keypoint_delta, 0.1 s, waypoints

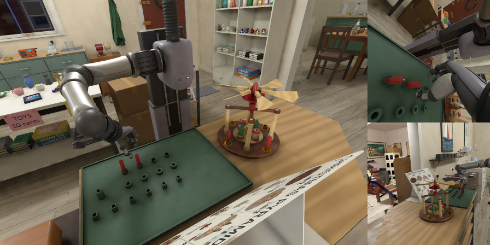R -206 393 456, 26 97 -2, 6 0 100, 29, tips 13 11 104, 12 68 105, 6 37 62, -8 34 55. Base. Camera 485, -4 54 84, 100 7 0

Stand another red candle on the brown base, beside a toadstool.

R497501500499501496500501505t500500500m500500500r500500500 B500500500
